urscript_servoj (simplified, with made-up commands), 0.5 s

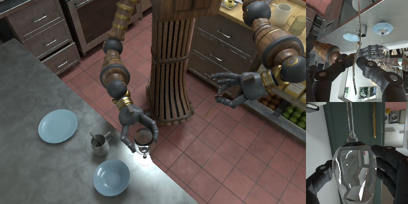R joints 19 28 91 56 -33 -116, 759 -357 293, 95 26 -17, -26 96 0, 64, tips 0 -44 145, 23 30 146, 0 37 147, -23 35 147. L joints 79 -13 26 -133 104 13, 699 -79 396, -22 -71 -67, 97 -24 -7, 0, tips 0 8 144, 23 -77 145, 0 -8 146, -23 -78 145. Torso joints 921. Camera 1099 -411 1041, -55 13 -82, 22 98 1
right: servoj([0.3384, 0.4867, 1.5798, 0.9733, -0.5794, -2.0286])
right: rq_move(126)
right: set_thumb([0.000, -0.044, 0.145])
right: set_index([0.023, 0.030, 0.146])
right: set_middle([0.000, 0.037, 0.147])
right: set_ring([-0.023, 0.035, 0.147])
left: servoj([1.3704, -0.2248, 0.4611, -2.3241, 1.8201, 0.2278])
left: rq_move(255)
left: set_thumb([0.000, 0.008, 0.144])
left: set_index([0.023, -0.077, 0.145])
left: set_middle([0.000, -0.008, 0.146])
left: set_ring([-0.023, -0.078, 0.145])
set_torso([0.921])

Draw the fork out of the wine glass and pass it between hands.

right: servoj([0.2996, 0.6229, 1.6050, 0.5245, -0.5052, -1.4652])
right: rq_move(156)
right: set_thumb([0.000, -0.030, 0.144])
right: set_index([0.023, 0.022, 0.145])
right: set_middle([0.000, 0.030, 0.146])
right: set_ring([-0.023, 0.028, 0.146])
left: servoj([1.2664, -0.2230, 0.5103, -2.3058, 1.8321, -0.1202])
left: set_thumb([0.000, -0.012, 0.132])
left: set_middle([0.000, 0.024, 0.125])
